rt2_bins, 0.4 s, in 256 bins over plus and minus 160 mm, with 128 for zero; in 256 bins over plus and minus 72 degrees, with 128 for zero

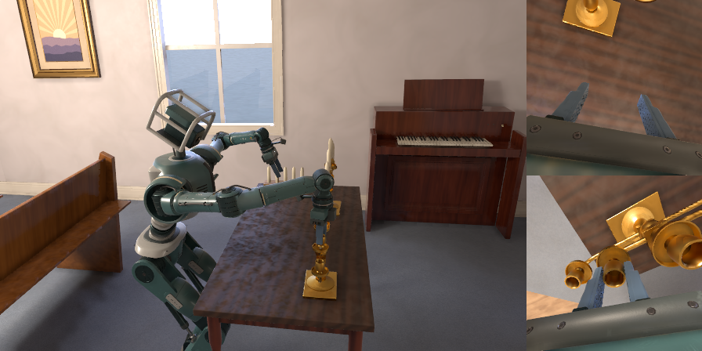R 615 -289 249, -1 -1 -100, 24 97 -1, 29. L 377 389 236, 41 -1 -91, 0 -100 1, 73. Base. Camera 661 -1538 930, -18 92 -34, 98 18 -3

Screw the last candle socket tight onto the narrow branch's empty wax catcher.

0 126 127 128 128 128 128 255 128 128 128 128 128 128 85 128 128 128
